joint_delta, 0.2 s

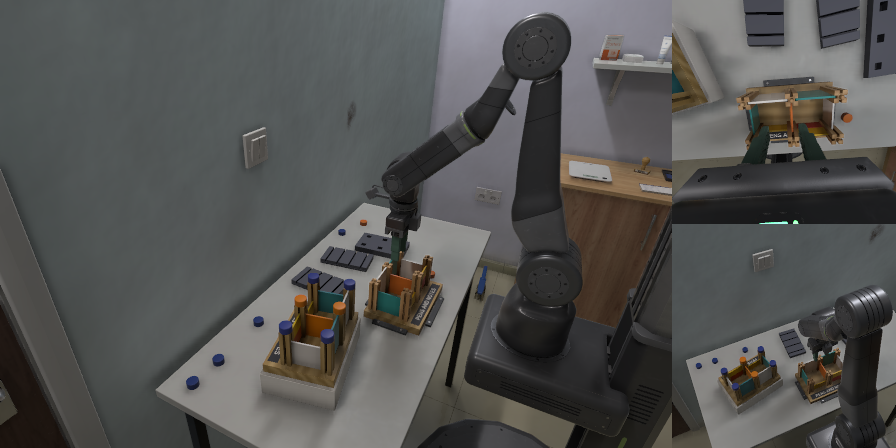R joints -1 22 112 0 46 1, 401 -58 171, 1 0 -100, 1 -100 0, 41. Torso joints 463. Base. Camera 121 838 747, 41 -78 -47, -89 -46 1

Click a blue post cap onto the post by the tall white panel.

R451483445500578534500 B500500500
